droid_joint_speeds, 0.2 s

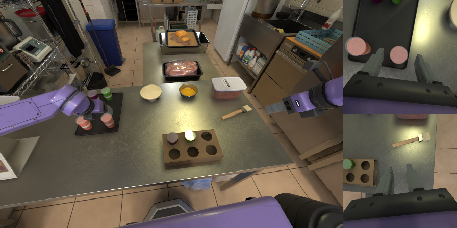R joints 110 114 102 133 66 106 -23, 367 -419 233, 49 9 -86, 17 -98 0, 30. L joints 126 58 53 117 59 70 41, 553 239 121, 50 -1 -87, -1 -100 1, 70. Torso joints 744. Base. Head -10 51. Camera 125 -12 575, 62 -11 -77, -17 -99 0

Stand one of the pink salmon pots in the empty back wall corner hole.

[0.00, 0.00, 0.01, 0.02, 0.00, 0.01, 0.01, 0.68, 0.01, 0.02, -0.01, 0.01, 0.00, 0.00, -0.01, 0.25, 0.000, 0.000, 0.000, 0.00, 0.00, 0.00]
